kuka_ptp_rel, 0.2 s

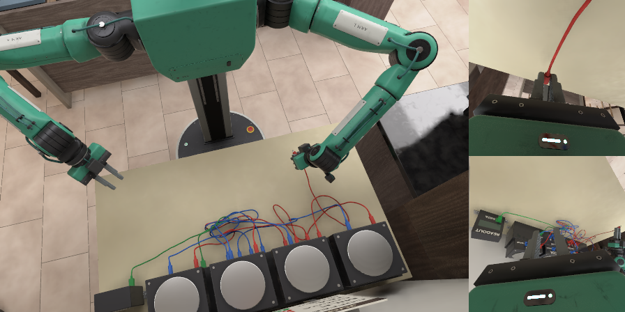R joints 72 95 -78 135 90 -55 -6, 424 -351 257, 34 36 -87, -72 70 1, 26. L joints 86 52 -121 108 106 -69 -117, 403 261 58, -47 -14 -87, 29 -96 0, 12. Torso joints 755. Base. Camera 801 -32 1098, -40 5 -91, 23 97 -4

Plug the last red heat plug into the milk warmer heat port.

R: PTP_REL {A1 -0.03, A2 -0.02, A3 -0.03, A4 -0.05, A5 -0.01, A6 0.04, A7 -0.04}
L: PTP_REL {A1 -0.06, A2 2.69, A3 2.14, A4 -0.31, A5 2.78, A6 2.91, A7 7.80}
L: GRIP(0.0)
